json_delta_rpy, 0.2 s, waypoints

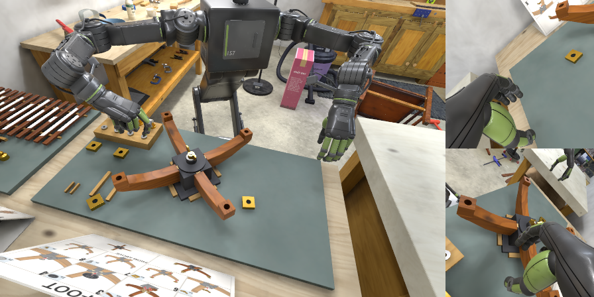R 385 -447 944, 0 1 -100, 24 97 1, 56, tips 15 12 125, 24 82 126, 6 82 125, -10 40 66, -22 39 60. L 584 104 943, 1 1 -100, -86 51 0, 59, tips 15 -10 124, 21 -83 125, 4 -84 125, -12 -84 122, -27 -83 111. Base. Camera 922 -345 1385, -65 24 -72, 28 96 7

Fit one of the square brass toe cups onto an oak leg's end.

{"right": {"position": {"x": -52.8, "y": -57.3, "z": -63.0}, "rotation": {"roll": 0.0, "pitch": 0.0, "yaw": -6.4}, "grip": 0.55, "thumb": {"thumb_x": 0.1, "thumb_y": 0.9, "thumb_z": -0.3}, "index": {"index_x": -0.2, "index_y": -1.0, "index_z": -0.2}, "middle": {"middle_x": 0.0, "middle_y": -1.0, "middle_z": -0.4}, "ring": {"ring_x": 0.0, "ring_y": 0.4, "ring_z": 0.2}, "little": {"little_x": 0.7, "little_y": 0.4, "little_z": -0.3}}, "left": {"position": {"x": 0.4, "y": 0.8, "z": -0.3}, "rotation": {"roll": 0.2, "pitch": -0.1, "yaw": -0.1}, "grip": 0.62, "thumb": {"thumb_x": 0.1, "thumb_y": -0.6, "thumb_z": -0.2}, "index": {"index_x": 0.0, "index_y": -0.5, "index_z": 0.0}, "middle": {"middle_x": 0.0, "middle_y": -0.2, "middle_z": 0.0}, "ring": {"ring_x": 0.0, "ring_y": -0.2, "ring_z": 0.0}, "little": {"little_x": -0.8, "little_y": -2.8, "little_z": -1.1}}, "base": {"forward": 0.1, "left": -0.3, "turn_left": 0.0}}
